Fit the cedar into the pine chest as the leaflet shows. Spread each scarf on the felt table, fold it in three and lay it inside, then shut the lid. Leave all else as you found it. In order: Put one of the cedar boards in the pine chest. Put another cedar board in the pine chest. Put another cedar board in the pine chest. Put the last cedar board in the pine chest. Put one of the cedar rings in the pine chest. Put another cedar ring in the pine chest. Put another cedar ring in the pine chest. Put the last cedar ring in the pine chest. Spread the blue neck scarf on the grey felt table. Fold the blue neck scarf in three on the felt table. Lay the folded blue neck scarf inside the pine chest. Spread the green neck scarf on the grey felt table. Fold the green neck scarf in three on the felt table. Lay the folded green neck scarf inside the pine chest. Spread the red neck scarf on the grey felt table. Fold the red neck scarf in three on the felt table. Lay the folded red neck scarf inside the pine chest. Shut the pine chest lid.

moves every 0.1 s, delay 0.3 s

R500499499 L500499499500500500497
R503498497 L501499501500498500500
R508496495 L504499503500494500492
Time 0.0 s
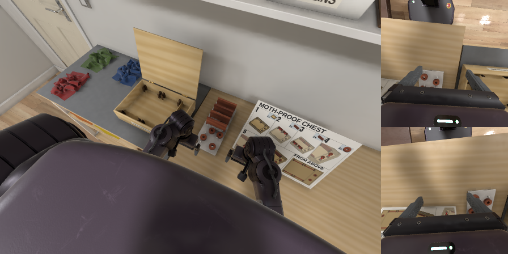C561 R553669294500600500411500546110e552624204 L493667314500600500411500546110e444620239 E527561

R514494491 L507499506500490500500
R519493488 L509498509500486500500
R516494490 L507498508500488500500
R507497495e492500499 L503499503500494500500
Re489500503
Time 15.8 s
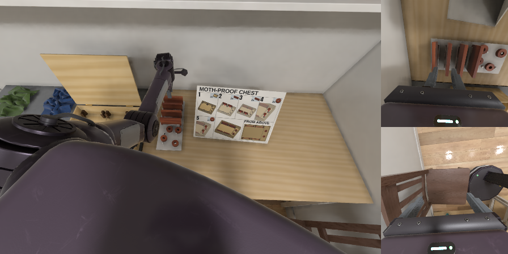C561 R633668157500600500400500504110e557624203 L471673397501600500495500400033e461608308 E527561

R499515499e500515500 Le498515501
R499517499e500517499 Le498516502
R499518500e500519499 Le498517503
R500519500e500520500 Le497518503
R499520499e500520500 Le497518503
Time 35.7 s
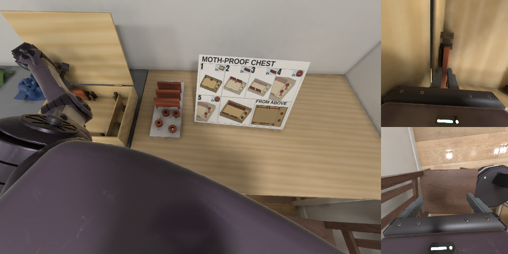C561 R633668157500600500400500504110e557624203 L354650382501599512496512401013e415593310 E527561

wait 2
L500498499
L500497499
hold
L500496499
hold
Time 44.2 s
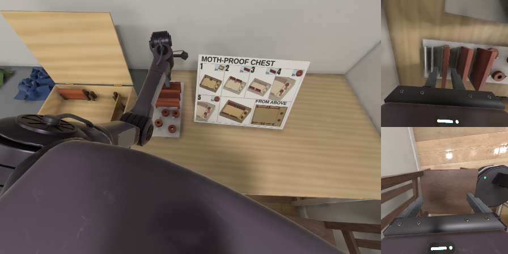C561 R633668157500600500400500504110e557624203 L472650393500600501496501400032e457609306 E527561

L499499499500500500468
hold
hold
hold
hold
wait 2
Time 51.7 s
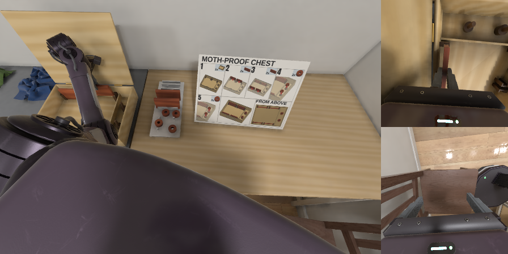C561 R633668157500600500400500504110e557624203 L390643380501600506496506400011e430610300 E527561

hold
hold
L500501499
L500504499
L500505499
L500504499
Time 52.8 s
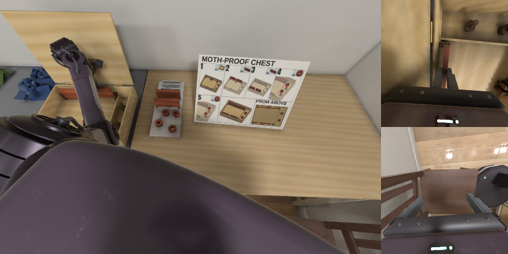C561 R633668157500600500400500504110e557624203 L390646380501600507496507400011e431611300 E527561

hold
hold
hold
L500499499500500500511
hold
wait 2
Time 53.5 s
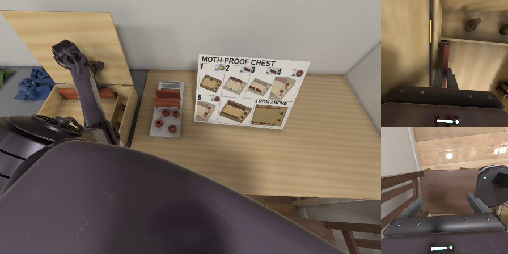C561 R633668157500600500400500504110e557624203 L390648380501600507496507400011e432611300 E527561

hold
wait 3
L500495500502500500500
L500491501505500500478
L501493502506500500500
L501497502506500500500
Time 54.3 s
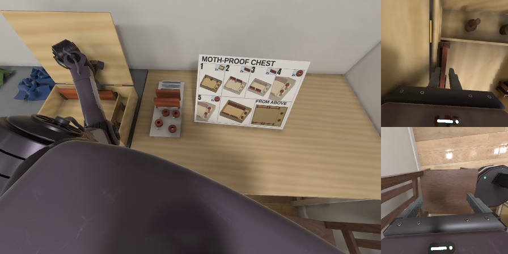C561 R633668157500600500400500504110e557624203 L390648380501600507496507400022e432611300 E527561

L500498502504500500500
hold
L499501499
L499504499
L500505499
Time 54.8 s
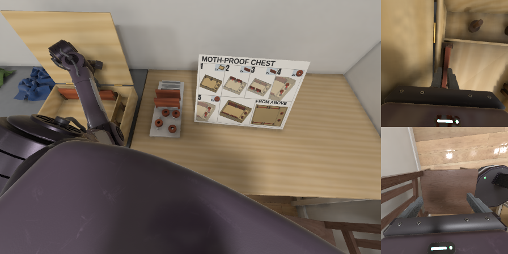C561 R633668157500600500400500504110e557624203 L390646381501599515496515401006e435612299 E527561

L500504499
L500503499
L500503499
L500505499
L500506499
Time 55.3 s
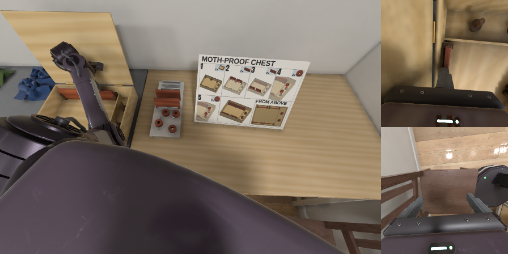C561 R633668157500600500400500504110e557624203 L390648381501599516496516401000e435612299 E527561

L500508499
L500509499
hold
hold
L500503498
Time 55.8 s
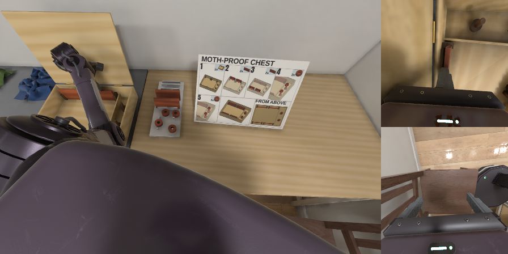C561 R633668158500600500400500504110e557624204 L389648382501599516496516401000e435612300 E527561

L501496498500500500510
L504486497500500500506
L510477495500500500525
L526477491
L542482489500500500522
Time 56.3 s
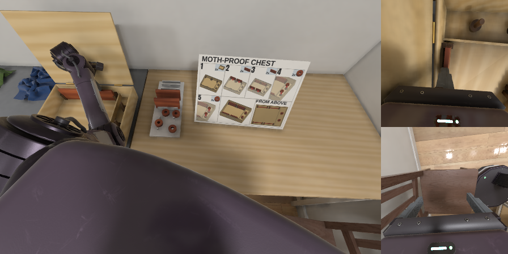C561 R633668157500600500400500504110e557624203 L390647381501599516496516401000e436612298 E527561

L550489490
L552494492
L554497494499501499500
L554499496498500499500
L553500497
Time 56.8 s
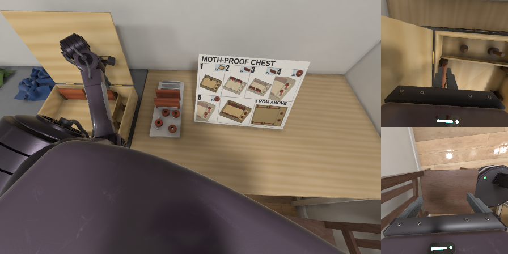C561 R633668157500600500400500504110e557624203 L409637377500599516496516401016e437616292 E527561

L553500497499500500500e509503496
L553500497499501499500e509502499
L553500498498500499500e508500504
L552501503496500500500
L551503508495500500500
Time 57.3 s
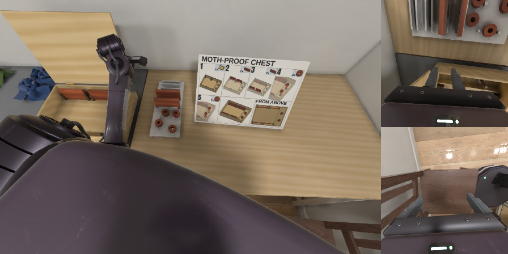C561 R633668157500600500400500504110e557624203 L439637375500599513496513401032e440619287 E527561

L548506511494500499500
L543509511493500499500
L528512507
L512514503498500500500
L503518500
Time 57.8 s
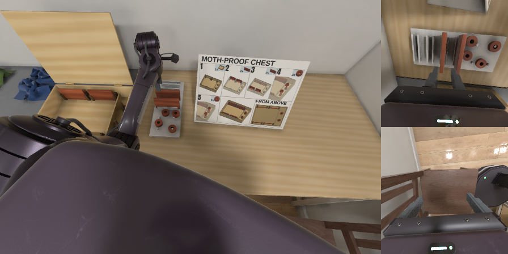C561 R633668157500600500400500504110e557624203 L466639379500600504496504400032e446617294 E527561

L500519500
L499517499
L499512499
L499506499
hold
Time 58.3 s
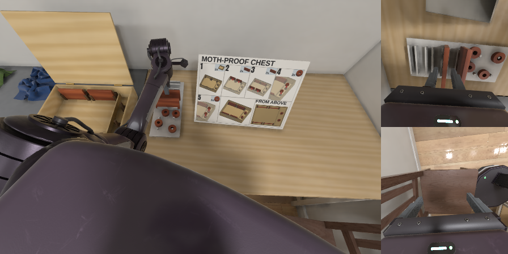C561 R633668157500600500400500504110e557624203 L472649381500600501496501400032e452616297 E527561

L499500499
L499500499499500500468
hold
hold
hold
L499499500
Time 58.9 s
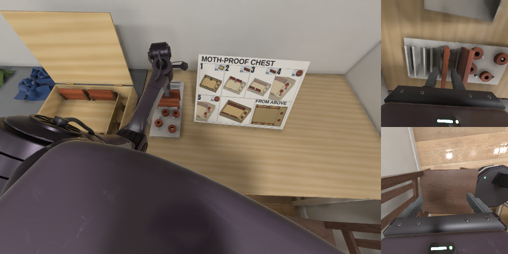C561 R633668157500600500400500504110e557624203 L472651380500600500496500400032e452616296 E527561

hold
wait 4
L498499500
hold
hold
hold
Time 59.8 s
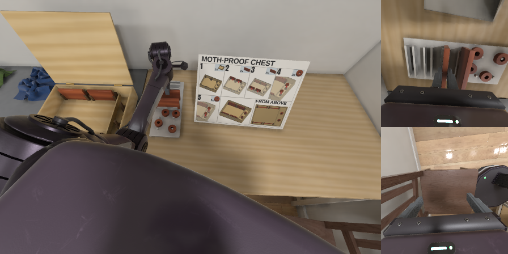C561 R633668157500600500400500504110e557624203 L472651380500600500496500400011e453616296 E527561

R499498499 L499498499
R499492499e500492500 L499492499e501492500
R499484499e500483500 L499484499e501483500
R500477499e500478500 L499477499e501478501
R499474500e500479499 L499474499e500478502
R499474500e500480498 L499474500e500479502
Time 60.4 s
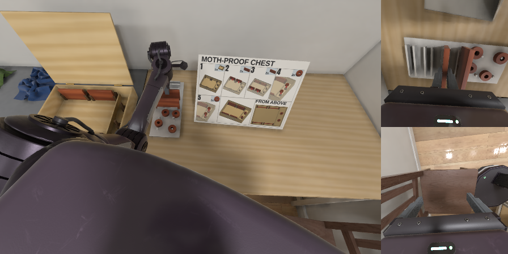C561 R633667157500600500400500504110e557622203 L472651380500600500496500400011e452615296 E527561

R499478500e500480499 L500478500e500479502
R500480499e500480500 L500480499e500479501
R499480499e500480500 L499480499e501480500
R499480499e500480500 L499480499e501480500
R499481500e500480500 L499480499e501479501
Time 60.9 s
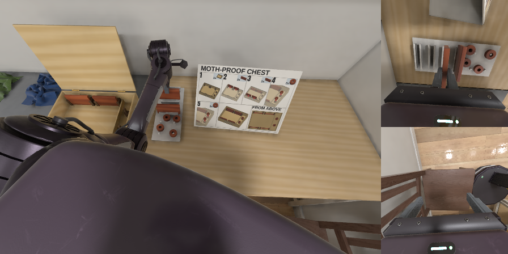C561 R633666157500600500400500504110e557624202 L472649381500600500496500400011e452616297 E527561

R499485500e500480501 L499484499e501480500
R499492500e500486502 L499492500e502486499
Le502495500
hold
L499498499
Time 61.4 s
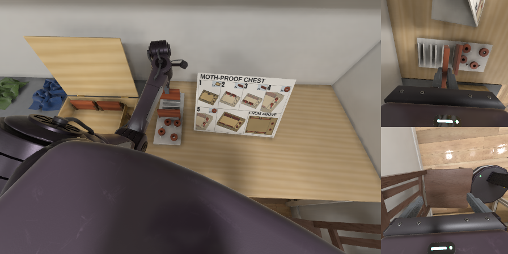C561 R633667157500600500400500504110e557624203 L472650380500600500496500400011e452616296 E527561

hold
hold
L493499495
L484499489
R499499499 L472500481
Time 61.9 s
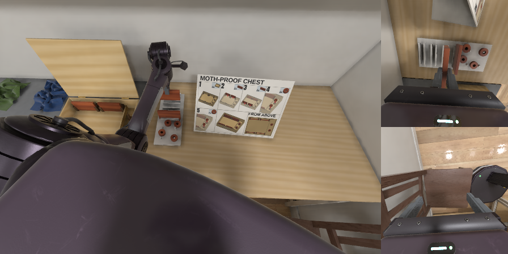C561 R633668157500600500400500504110e557624203 L472651380500600500496500400011e453616296 E527561

L462500475
L457500471
L456500471500500500500
L457500471
L458501471
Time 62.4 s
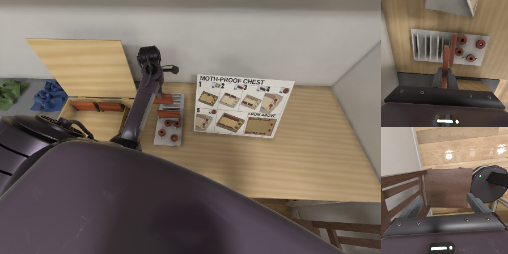C561 R633668157500600500400500504110e557624203 L461651373500600500496500400011e447619288 E527561

L458501472
L457500472
L456500473
L455500475
L454500479
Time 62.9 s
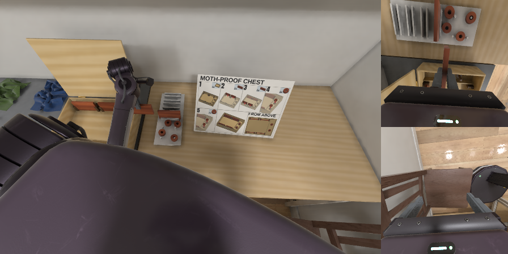C561 R633668157500600500400500504110e557624203 L438652358500600501496501400011e440623272 E527561

L452500483
L451500485
L451500486
L451499486
L450499485
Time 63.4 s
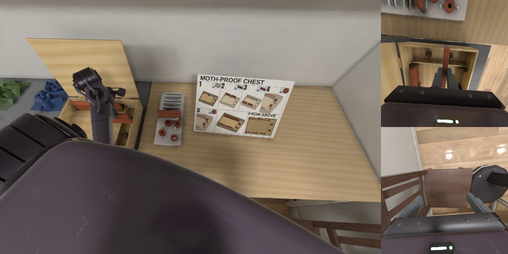C561 R633668157500600500400500504110e557624203 L413652346500600500496500400011e439623265 E527561

L450499485
L451499486
L451500486
L451500485
L451501484
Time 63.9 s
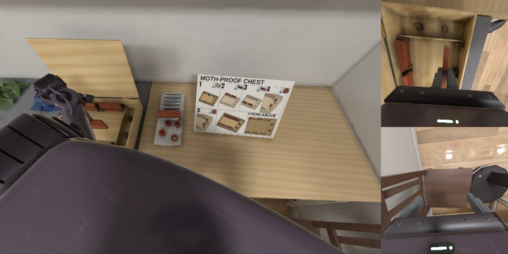C561 R633668157500600500400500504110e557624203 L386652338501600500496500400011e436622269 E527561

L452503484e485492514
L461507486
L472512489
L483516493
L493519496
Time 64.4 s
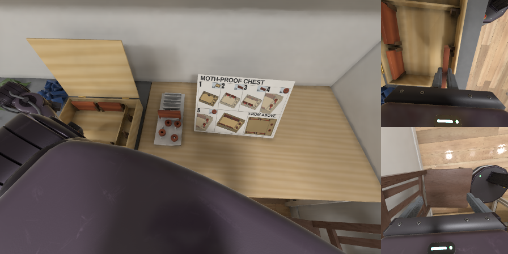C561 R633668157500600500400500504110e557624203 L359653330501600500496500400011e428619276 E527561

L499517498
L501513499
L501507500
hold
hold
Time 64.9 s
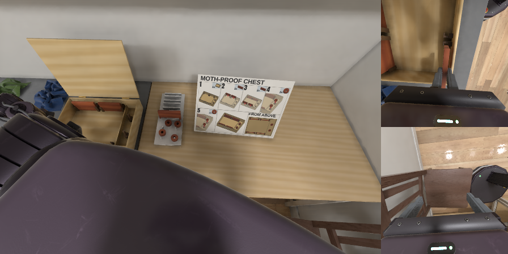C561 R633668157500600500400500504110e558624203 L351662327500600500496500400011e426618278 E527561

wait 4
L501499499
hold
hold
L500502498
L500505498
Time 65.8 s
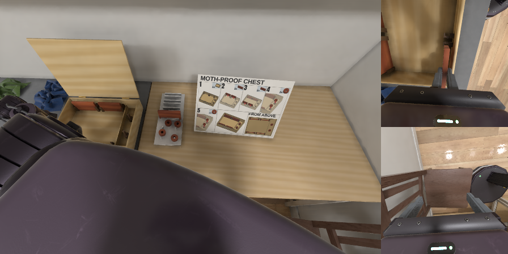C561 R633668157500600500400500504110e557624203 L351664327500600500496500400011e426618278 E527561

L501506498
L501504499
L500503499
L500503499
L500503499
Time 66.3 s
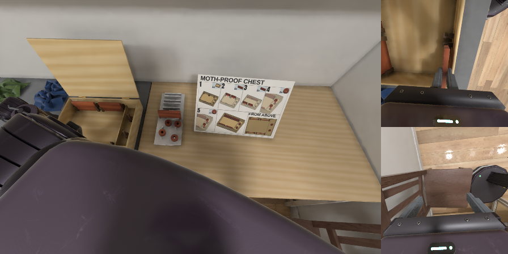C561 R633668157500600500400500504110e557624203 L352666326500600500496500400011e427618278 E527561

L500503499
hold
hold
hold
L500503499
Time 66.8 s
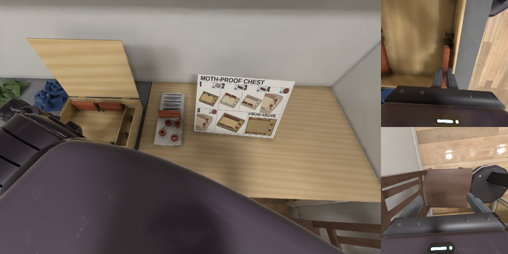C561 R633668157500600500400500504110e557624203 L351668326500600500496500400011e427618278 E527561

L500506499
L501508499
L500508499
L500508499
L500508500
L500507499
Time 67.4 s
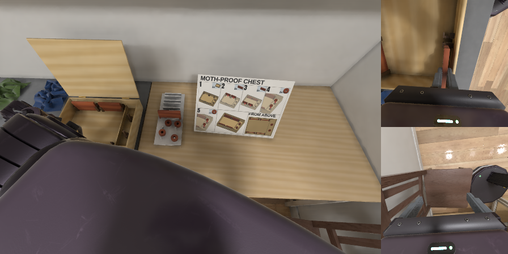C561 R633668157500600500400500504110e557624203 L352671326500600500496500400011e428618278 E527561

L500505499
L500503499
L500502499
L500501499
hold
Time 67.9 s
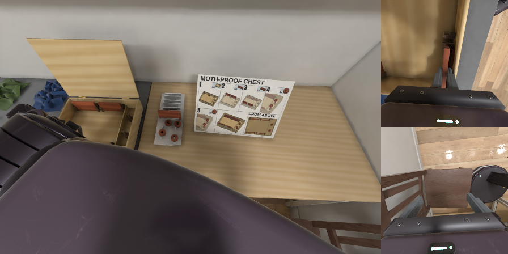C561 R633668157500600500400500504110e557624203 L352675326500600500496500400011e428618279 E527561

hold
L500501499
L500502499
L500503499
L500502499
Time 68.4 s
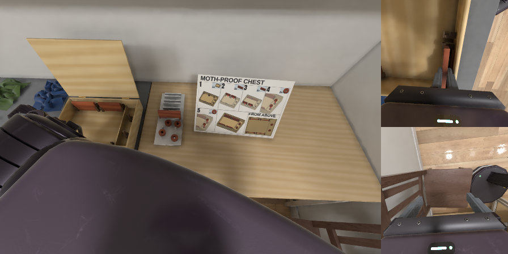C561 R633668157500600500400500504110e557624203 L351676326500600500496500400011e428618279 E527561

L501504499
L501505499
L501507499
L500508499
hold
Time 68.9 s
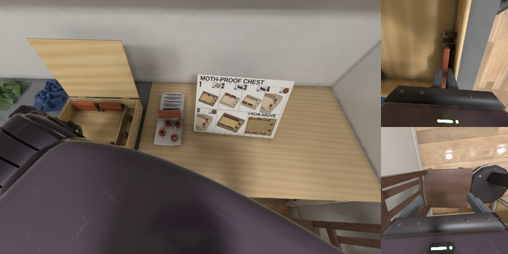C561 R633668158500600500400500504110e557624204 L351677327500600500496500400011e427618279 E527561

hold
hold
L501506499
L501503499
L501501499
L501500499
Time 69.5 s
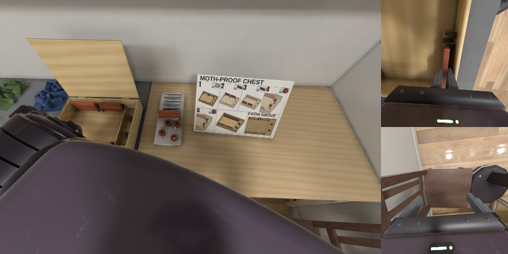C561 R633668158500600500400500504110e557624204 L351677327500600500496500400011e427618280 E527561

L501499499
L500498499
L500497499
hold
hold
hold
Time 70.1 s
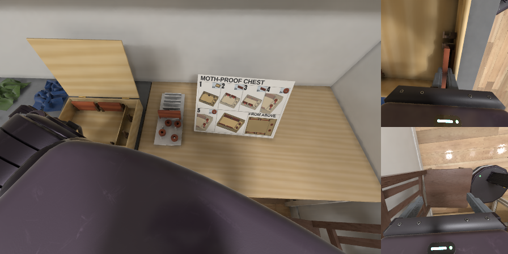C561 R633668157500600500400500504110e557624203 L352677326500600500496500400011e428618279 E527561

L500501499
L500503499500500500510
L500502499500500500508
R500500499
hold
hold
